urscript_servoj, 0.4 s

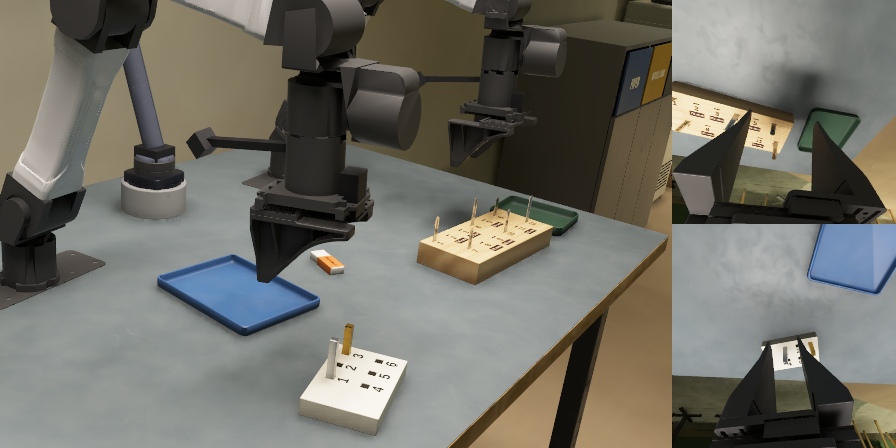R joints 2 22 78 77 90 -8, 401 -293 121, 5 1 -100, -16 99 0, 32. L joints 1 20 81 75 90 -3, 397 293 117, 7 0 -100, 7 100 0, 75. Camera 793 -942 459, -42 84 -35, 87 48 10
servoj([0.0334, 0.3849, 1.3573, 1.3446, 1.5638, -0.1311]) # right
rq_move(147) # right
servoj([0.0253, 0.3574, 1.4085, 1.3084, 1.5701, -0.0481]) # left
rq_move(0) # left

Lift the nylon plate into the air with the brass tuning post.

servoj([0.0879, 0.4264, 1.3025, 1.3555, 1.5707, -0.4317]) # right
